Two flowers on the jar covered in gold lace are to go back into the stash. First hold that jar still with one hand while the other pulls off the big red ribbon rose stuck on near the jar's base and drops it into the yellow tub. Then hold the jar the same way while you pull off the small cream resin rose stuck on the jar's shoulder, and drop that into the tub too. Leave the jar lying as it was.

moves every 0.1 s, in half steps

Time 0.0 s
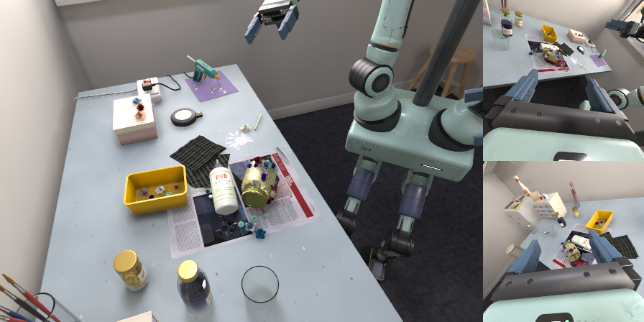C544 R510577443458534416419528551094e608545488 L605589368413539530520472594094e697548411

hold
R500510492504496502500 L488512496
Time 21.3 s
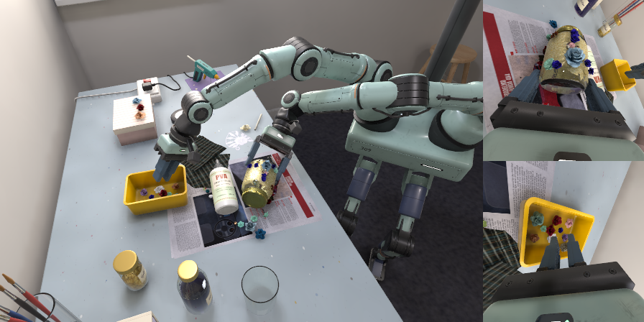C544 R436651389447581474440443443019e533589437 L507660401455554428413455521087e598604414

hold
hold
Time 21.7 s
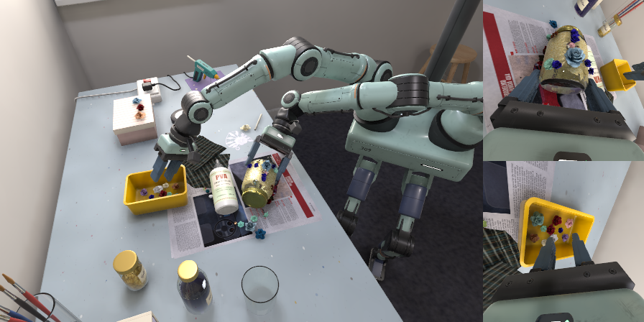C544 R436651389447581474441443443034e533589437 L507660401455554428413455521089e598604414

hold
R500496500 L500500502
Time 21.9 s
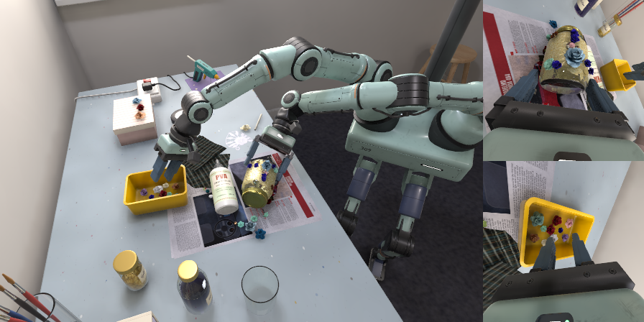C544 R436651389447581474440443443034e533589437 L507660401455554428413455521094e598604414

R502480500 L506492510
R504460502 L515484522
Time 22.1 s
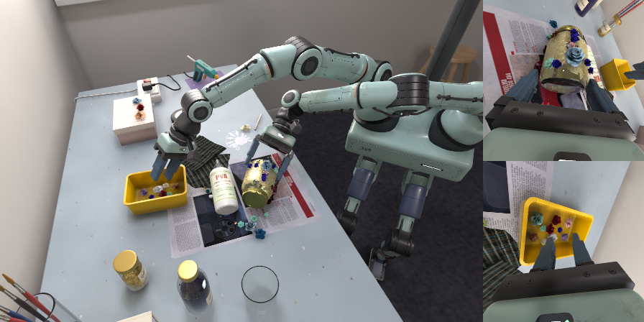C544 R436649389447581474440443443034e533589437 L507659402455554429413455521094e598604414

R510434504 L525470533
R514416508 L535462537500504498500
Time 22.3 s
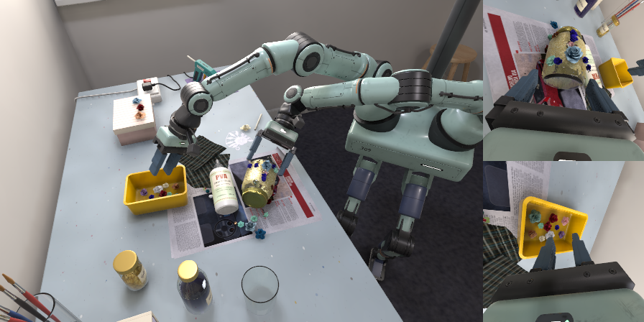C544 R437645389447581474441443443034e534587437 L509657404455554428413455521094e599601414

R520406509 L547460523500510496500
R522406511 L556462501500518494500
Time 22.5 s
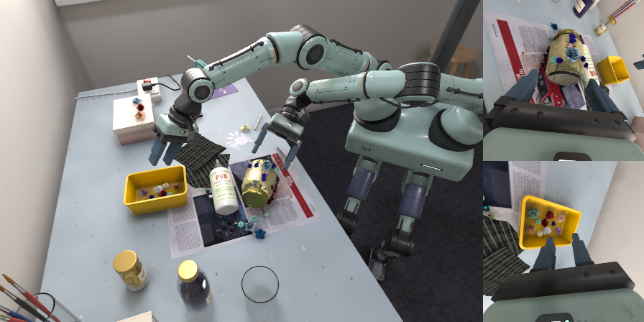C544 R439634391447581474441443443034e536582439 L514653407453554430413457524094e601597413

R522416509 L554470481502520492500
R518432510 L545478473502518494500
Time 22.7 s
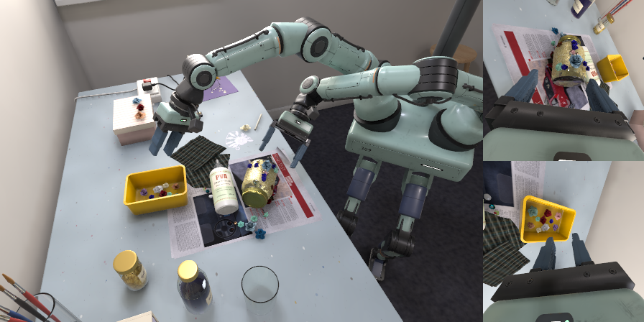C544 R441627391447581474441443443034e538578440 L519650405450556434414458530094e605590407

R512458508 L527488479
R506480504 L512496490500504498500
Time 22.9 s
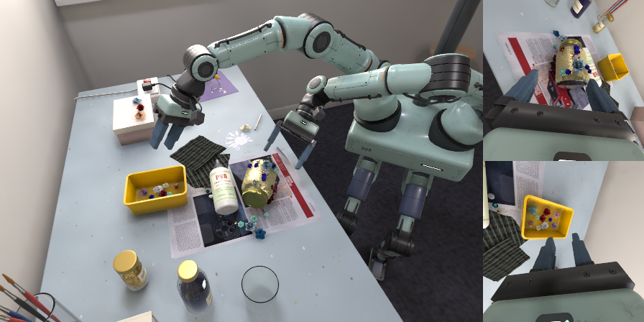C544 R442623392447581474441443443034e540576441 L521649403448556435415459533094e608587403

hold
L500500500
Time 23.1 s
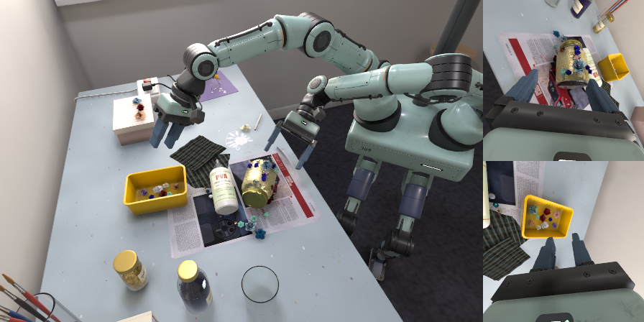C544 R442623392447581474440443443034e540576441 L521649403448556435415459533094e609587402

hold
hold
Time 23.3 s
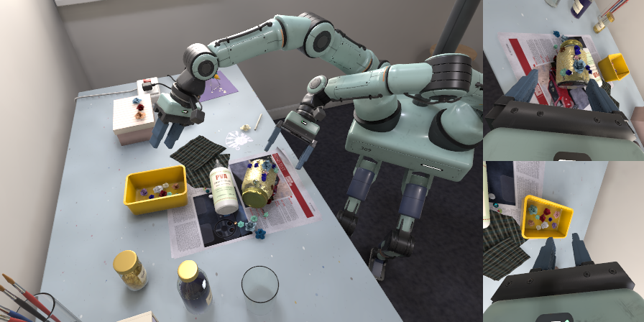C544 R442623392447581474440443443034e540576441 L521649403449556435415459532094e609587402

hold
hold
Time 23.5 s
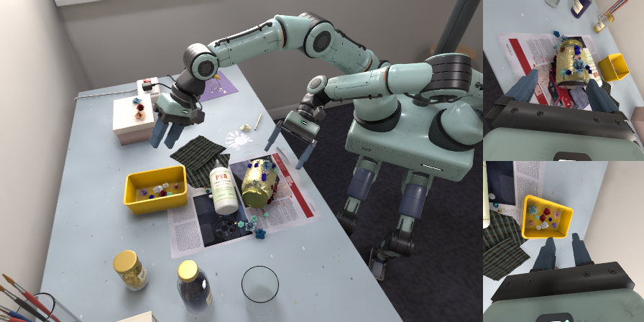C544 R442623392447581474440443443034e540576441 L521649403449556435415459532094e609587402

hold
hold
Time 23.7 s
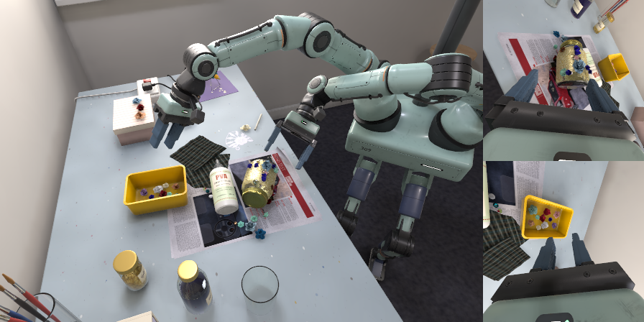C544 R442623392447581474440443443034e540576441 L521649403449556435415459532094e609587402

done
